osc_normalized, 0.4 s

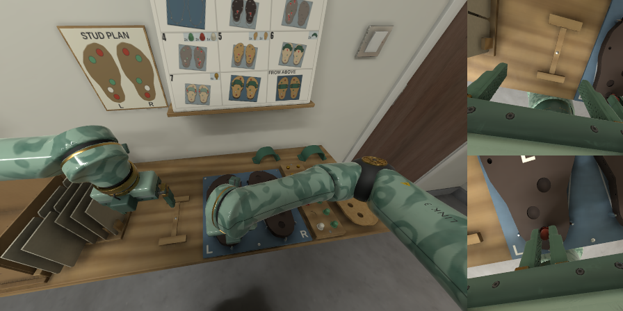R 364 10 52, 25 3 -97, 14 -99 0, 13. L 386 222 138, 14 1 -99, 15 -99 1, 110. Base. Head 0 43. Camera 176 1 507, 74 0 -68, 0 -100 0

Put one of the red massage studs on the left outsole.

[-0.003, 0.006, -0.022, 0.000, 0.000, 0.000, 1.00, 0.000, 0.000, 0.000, 0.000, 0.000, 0.000, -1.00, 0.000, 0.000, 0.000, 0.000, 0.000]
